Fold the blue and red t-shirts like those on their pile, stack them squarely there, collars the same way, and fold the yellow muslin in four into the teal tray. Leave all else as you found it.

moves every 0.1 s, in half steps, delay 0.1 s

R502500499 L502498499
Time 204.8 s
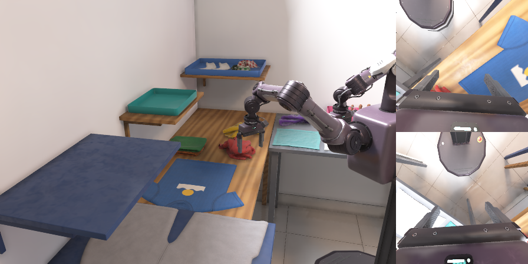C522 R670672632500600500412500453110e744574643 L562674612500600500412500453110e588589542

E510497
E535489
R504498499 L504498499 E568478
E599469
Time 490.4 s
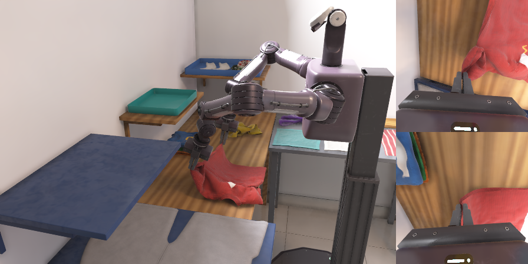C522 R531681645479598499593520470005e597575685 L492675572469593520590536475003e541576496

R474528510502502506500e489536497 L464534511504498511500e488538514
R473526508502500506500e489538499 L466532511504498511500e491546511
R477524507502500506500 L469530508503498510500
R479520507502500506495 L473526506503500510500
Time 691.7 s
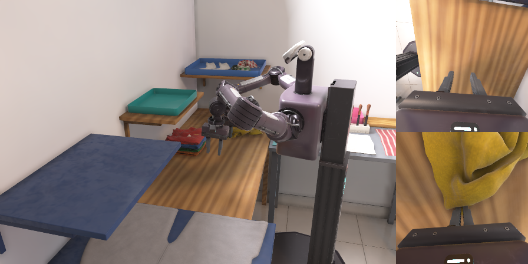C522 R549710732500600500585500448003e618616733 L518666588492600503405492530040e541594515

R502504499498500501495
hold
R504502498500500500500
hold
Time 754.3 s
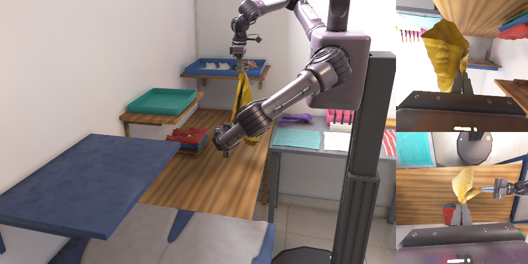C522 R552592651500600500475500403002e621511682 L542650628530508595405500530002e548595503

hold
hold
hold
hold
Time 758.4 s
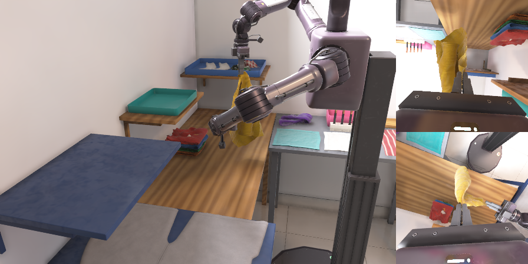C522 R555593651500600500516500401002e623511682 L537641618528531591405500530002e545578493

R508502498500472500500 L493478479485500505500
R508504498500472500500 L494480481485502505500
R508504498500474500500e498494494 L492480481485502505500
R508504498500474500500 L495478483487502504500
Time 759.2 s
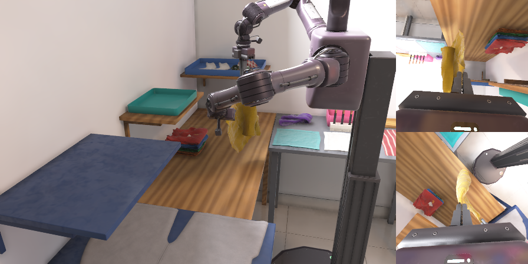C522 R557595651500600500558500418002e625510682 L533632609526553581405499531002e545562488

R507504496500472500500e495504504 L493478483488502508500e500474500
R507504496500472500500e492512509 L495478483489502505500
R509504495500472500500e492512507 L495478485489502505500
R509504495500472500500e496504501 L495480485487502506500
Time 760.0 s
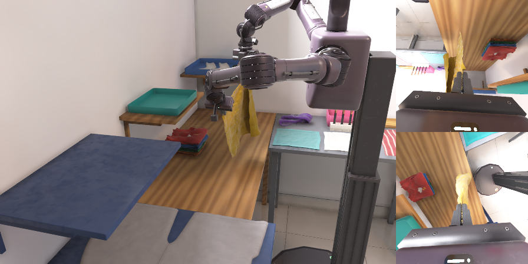C522 R559597649500600500585500447002e625511683 L530624603523568570406496534002e546552487

hold
hold
hold
hold
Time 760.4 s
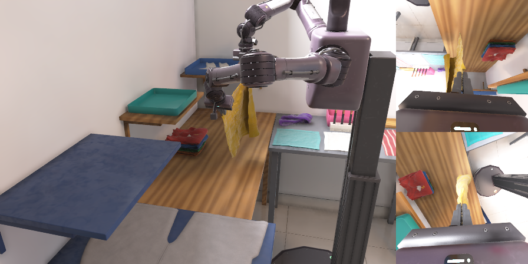C522 R559598649501600500586499449002e625511683 L530623602523569569406496535002e546552487

L503498501
L503500503
hold
hold
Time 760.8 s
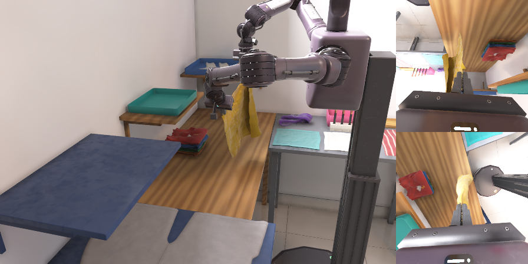C522 R559598649501600500586499449002e625511683 L530623603523569569406496535002e546552487

hold
R505502496500488500500 L500490492495500504500
R506504494500476500500 L498482486489500505500
R510504493500472500500 L495480485489502505500
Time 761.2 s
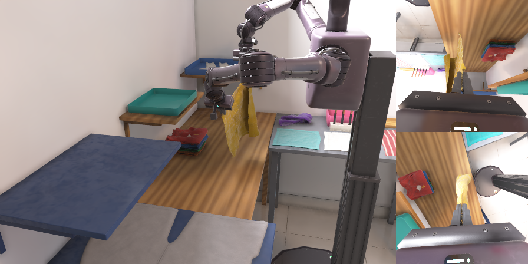C522 R559598648501600500588499452002e625511683 L530623602522570568406496535002e546551487

R510504493500472500500 L496484487487502506500
R508504493501472502500 L494484487487502506500
R508506493501472502500e492512509 L494484487488504508500
R510506491500472500500e490514509 L494486487488506510500
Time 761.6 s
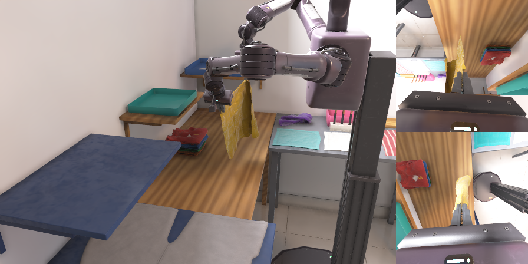C522 R561599647500600500596500472002e625511683 L528619599520577561407495536002e546546489

R511506488500472500500e492504500 L495488489489510512500
R510504486501472502500 L493488490487512512500
R510504484501472502500 L493486490488512514500
R509504482500472500500 L493486490488510514500
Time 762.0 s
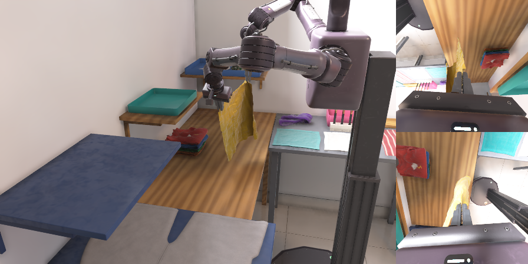C522 R563601644499600500600501496002e625512684 L526616597516584551411490544002e546539493

R509504481500472500500 L493488490490510514500
R510506478501472502500 L490488488489512512500
R509506476501472502500 L491488490487512512500
R509506476500474500500 L491488490488512514500
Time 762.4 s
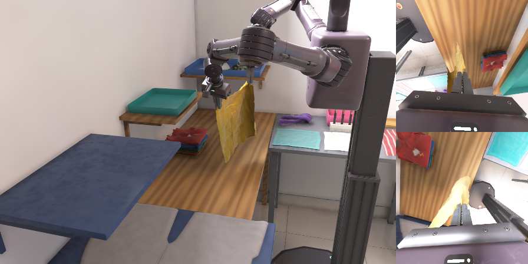C522 R564602641499600501599501514002e624512684 L524614595512589544415486551002e546535495

R511506476500474500500 L491490492490512514500e503472524
R510506472501472502500 L491490492490510514500
R509506470501472502500e488490483 L491490492488510514500
R511506469501472502500 L491490492487512512500
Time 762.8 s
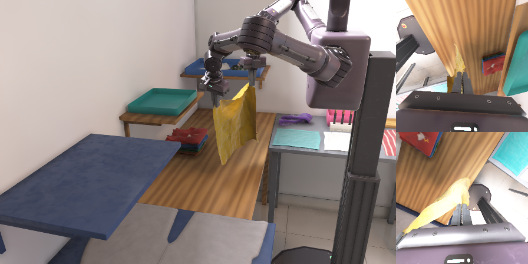C522 R565604635498600501594501534002e622511682 L521612593506593535422483560002e547529500

R509504470501472502500 L489490493489512512500
R508504472500474500500 L489492493489510512500
R509506476500478500500 L492494494491508511500
R507504481500484500500 L495496497494506508500
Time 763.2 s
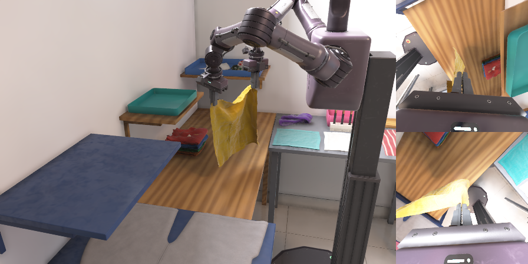C522 R567605629497600501585502553002e620509679 L519610592500596526429481568002e548525505

R506502486500490500500 L497496499495504506500
hold
R503498497501498502500
hold
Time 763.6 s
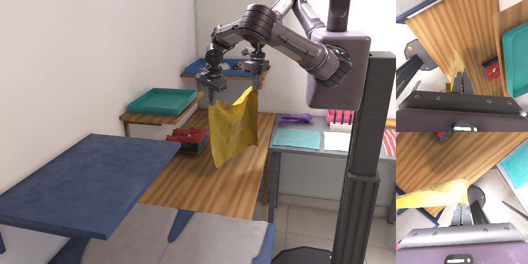C522 R568606626497600501580502560002e618509678 L517610591496597523432481571002e548523507

hold
hold
hold
hold
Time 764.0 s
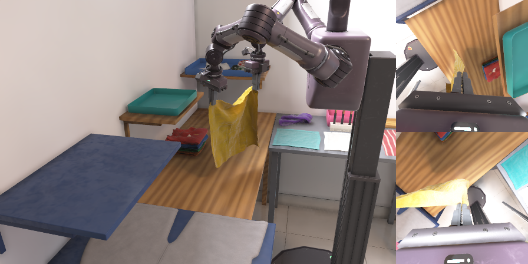C522 R568606626497600501580502560002e618509678 L517610591496597523432481571002e548523507

hold
R505500494500496500500 L502498499499504503500
R507502487500494500500 L498498501497508503500
R508502479500490500500 L496496501495512506500
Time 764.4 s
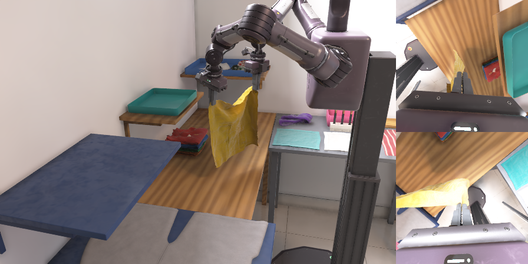C522 R568606626497600501579502561002e618509678 L517610591496597523433481572002e548523507

R510502472502486499500 L495496504494516508500
R510502465503482501500 L492496507492520509500
R512504463501480502500 L492496507492522509500
R512504463501480502500e482490476 L492496507490522509500
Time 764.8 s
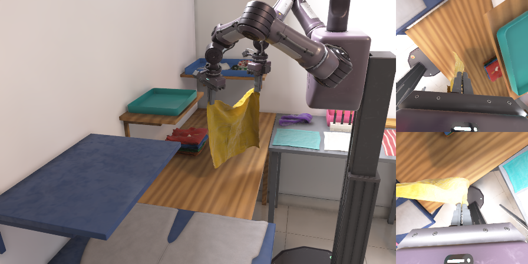C522 R569607620496600502573501569002e615508674 L515609592494598519443481580002e548521512

R510504464501480502500e481488472 L492496509491522511500
R510502464501480502500 L494496508491522511500
R510502464500480500500 L496496508492522509500
R508502464500480500500 L497496509492522509500
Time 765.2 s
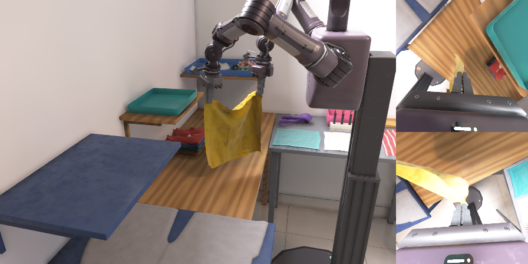C522 R571608611495600502560501580002e610505668 L513609594489599513461484591002e550518519

R506502467501480502500 L497498509491524511500
R506502467503480501500 L497498509491524511500e510486532
R507500469503480501500 L499496509492522509500
R506500467500482500500 L500496508492522509500
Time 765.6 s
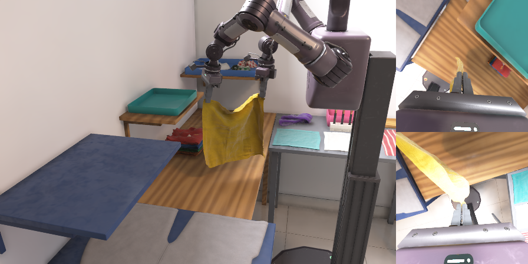C522 R572608605494600502548501587002e608504663 L512609596484598509476487596002e551515524

R504498467500484500500 L501498510492522509500
R503498470500488500500 L504498511494524508500
R504500472500492500500 L504498513495526506500
R504500472500494500500 L506498513495526504500
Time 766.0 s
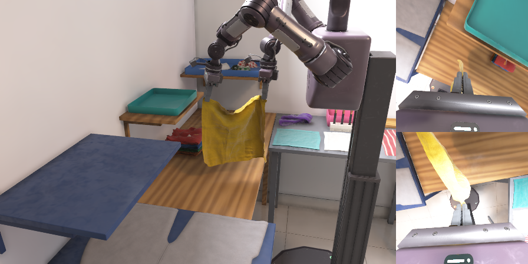C522 R573608598494600502538501593002e605503658 L512608599479598507494492599002e553513528

R503498470501494502500 L506498513495524504500
R502498472501494502500e492496473 L507498515495524504500
R502500474500496500500e492496475 L507500515495526504500
R501498477500496500500 L507498515495524504500
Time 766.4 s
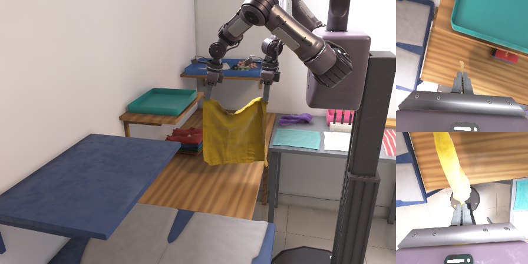C522 R573608592493600502533500594002e602503653 L512608602478597507514496599002e554512531

R500498479500496500500 L506498513497518503500
R502500485500496500500 L505498509499514503500
R501500489 L504498507499510503500
hold
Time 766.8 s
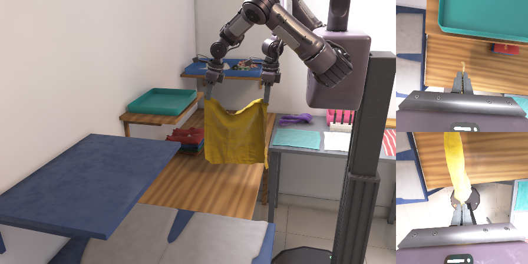C522 R573608587494600502531500595002e601502649 L513608605477597508528499596002e555512534

L503498501500502500500
hold
hold
hold
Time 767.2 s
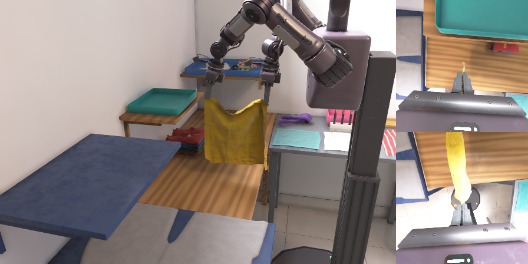C522 R572608587494600502531500595002e600503648 L513608605477597508531500595002e555512534

hold
hold
hold
hold
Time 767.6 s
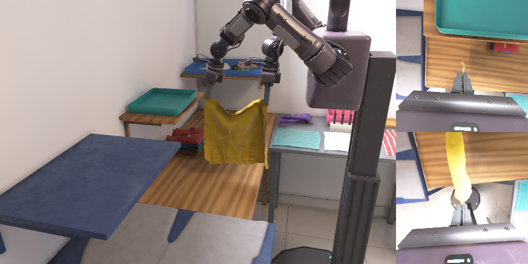C522 R572608587494600502531500595002e600503648 L513608605477597508531500595002e555512534

hold
hold
hold
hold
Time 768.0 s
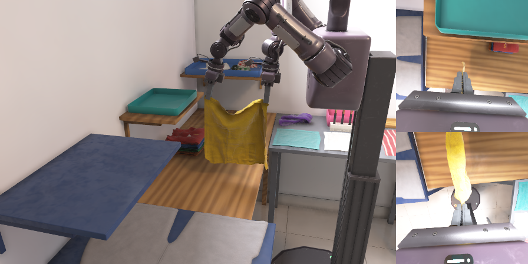C522 R572608587494600502531500595002e600503648 L513608605477597508531500595002e555512534

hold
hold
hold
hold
